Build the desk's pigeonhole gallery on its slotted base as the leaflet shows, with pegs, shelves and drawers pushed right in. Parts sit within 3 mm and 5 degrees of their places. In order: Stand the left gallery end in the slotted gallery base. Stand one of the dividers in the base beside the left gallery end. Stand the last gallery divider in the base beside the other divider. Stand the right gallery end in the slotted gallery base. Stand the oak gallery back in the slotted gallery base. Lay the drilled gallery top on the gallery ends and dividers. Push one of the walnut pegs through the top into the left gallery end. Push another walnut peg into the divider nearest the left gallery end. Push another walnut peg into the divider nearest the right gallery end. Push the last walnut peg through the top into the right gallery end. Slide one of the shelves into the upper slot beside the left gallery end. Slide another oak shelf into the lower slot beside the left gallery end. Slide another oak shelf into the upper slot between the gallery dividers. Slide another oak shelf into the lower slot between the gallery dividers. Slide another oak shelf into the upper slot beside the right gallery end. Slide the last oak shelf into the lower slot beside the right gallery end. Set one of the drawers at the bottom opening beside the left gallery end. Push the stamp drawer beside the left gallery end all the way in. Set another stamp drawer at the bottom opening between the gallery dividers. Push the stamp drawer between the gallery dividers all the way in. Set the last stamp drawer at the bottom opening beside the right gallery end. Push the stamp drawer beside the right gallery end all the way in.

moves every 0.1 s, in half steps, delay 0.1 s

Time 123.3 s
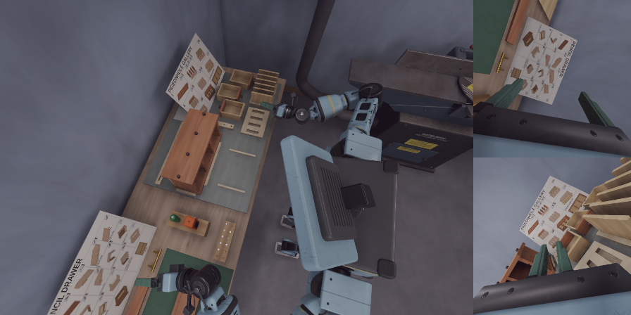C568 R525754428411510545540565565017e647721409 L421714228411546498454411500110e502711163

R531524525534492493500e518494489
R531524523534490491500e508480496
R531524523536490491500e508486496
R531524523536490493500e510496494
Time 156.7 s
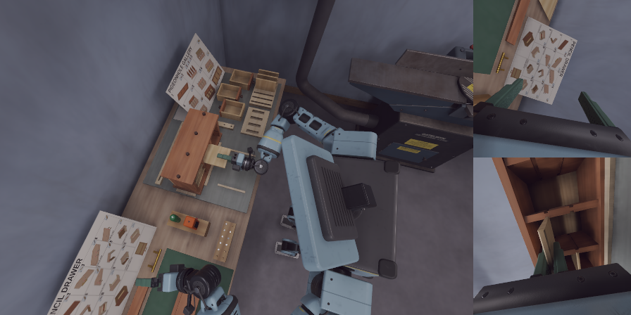C568 R467760357404500530500600501008e558739404 L421714228411546498454411500110e503711163

R450500514e480488491
R449500516e482492491
R447500516e482494489
R449500516e481496487
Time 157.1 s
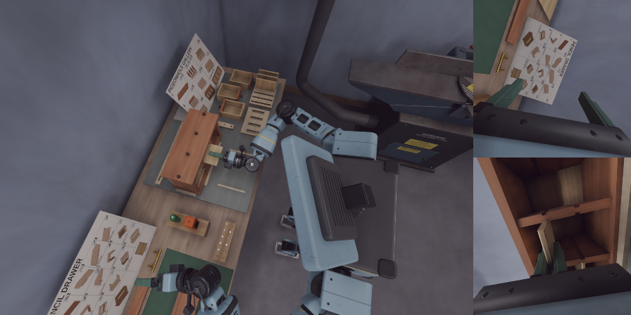C568 R456760361404500530500600501008e554737402 L421714228411546498454411500110e502711163

R453500516e483496487
R458500512e484498489
R468500509e488498490
R478500507e492498494
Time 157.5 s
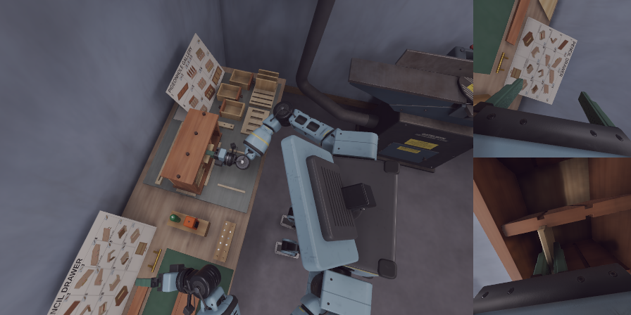C568 R445760364404500530500600501008e550736399 L421714228411546498454411500110e502711163

R488500504498500500500e496498496
R494500502
hold
hold
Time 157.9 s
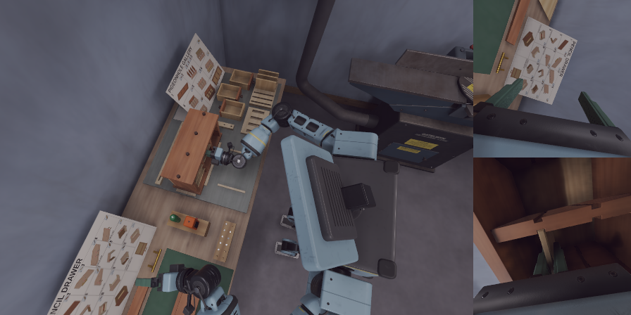C568 R442760365404500529500600500008e549736398 L421714228411546498454411500110e502711163

hold
R500500500500500500510
hold
hold
hold
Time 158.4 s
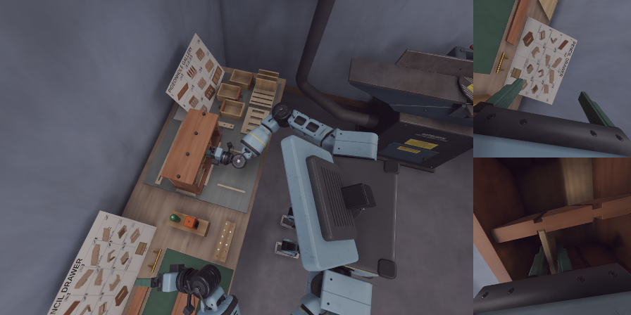C568 R442760365404500529500600500018e549736398 L421714228411546498454411500110e502711163

hold
R510500496
R526500493
R548500486
R567500481e527502521
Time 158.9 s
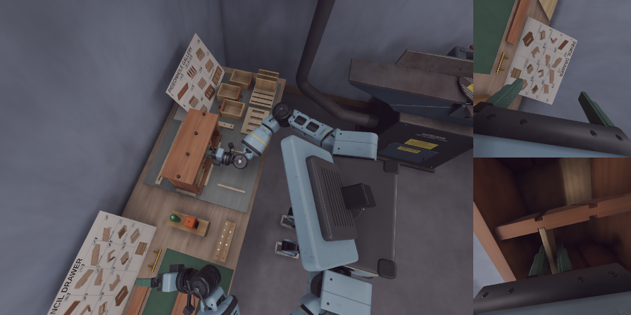C568 R444760364404500529500600500018e550737399 L421714228411546498454411500110e502711163

R586500489e537500529
R594500504502500500500e551500538
R593502529510500498500e566492546
R586502551520500495500e576482547
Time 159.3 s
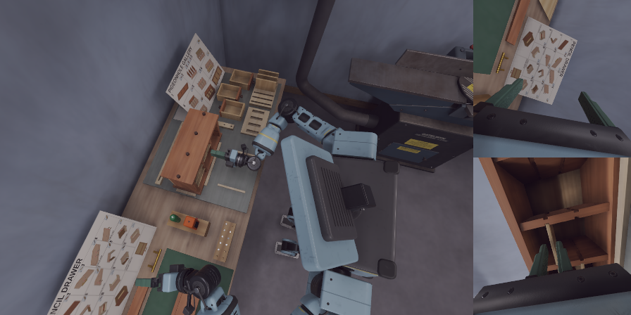C568 R462760362404500529500600500018e558737405 L421715228411546498454411500110e502711163

R575504567528500493500e584474547
R567506576532500491500e588470543
R565504578534500491500e592468539
R565504578534500491500e595468532
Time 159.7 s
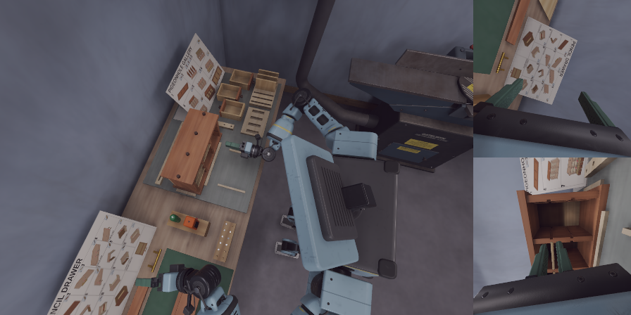C568 R479761376404500529506598519018e576732416 L421714228411546498454411500110e503711163

R563504578534500489500e597470524
R563502578536500489500e601470516
R565504578534500491500e598472508
R565506578534500491500
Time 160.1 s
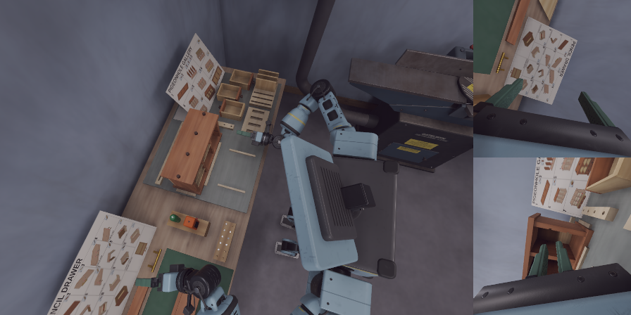C568 R494762393404500529514589544018e598725421 L421714228411546498454411500110e502711163

R563506578534500491500
R563504578534500491500
R563504578534500489500
R563504580534500489500
